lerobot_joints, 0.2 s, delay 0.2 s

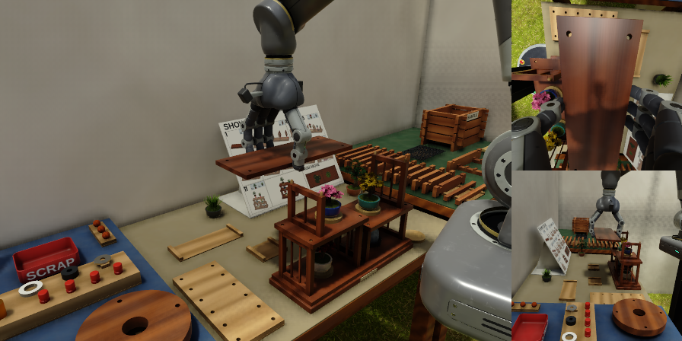R joints 19 10 18 111 -22 68 -4, 525 -16 269, 2 0 -100, 97 -23 1, 104, tips 0 -66 176, 30 61 178, 0 61 178, -30 62 178. Torso joints 714. Base. Camera 61 625 524, 60 -72 -35, -78 -63 -3
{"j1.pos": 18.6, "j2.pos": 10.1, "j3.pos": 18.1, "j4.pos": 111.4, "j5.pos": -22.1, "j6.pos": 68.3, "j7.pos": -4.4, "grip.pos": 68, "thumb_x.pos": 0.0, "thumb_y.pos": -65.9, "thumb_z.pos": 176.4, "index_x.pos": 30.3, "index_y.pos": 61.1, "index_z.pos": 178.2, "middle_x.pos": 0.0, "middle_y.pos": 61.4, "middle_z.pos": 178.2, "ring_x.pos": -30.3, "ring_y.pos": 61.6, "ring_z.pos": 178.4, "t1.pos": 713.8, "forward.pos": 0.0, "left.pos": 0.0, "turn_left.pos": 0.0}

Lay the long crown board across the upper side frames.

{"j1.pos": 23.0, "j2.pos": -1.0, "j3.pos": 14.9, "j4.pos": 122.1, "j5.pos": -18.6, "j6.pos": 68.9, "j7.pos": -14.4, "grip.pos": 58, "thumb_x.pos": 0.0, "thumb_y.pos": -37.7, "thumb_z.pos": 175.4, "index_x.pos": 30.3, "index_y.pos": 45.1, "index_z.pos": 178.2, "middle_x.pos": 0.0, "middle_y.pos": 46.2, "middle_z.pos": 178.2, "ring_x.pos": -30.3, "ring_y.pos": 46.4, "ring_z.pos": 178.3, "t1.pos": 713.8, "forward.pos": -0.1, "left.pos": 0.0, "turn_left.pos": 0.0}
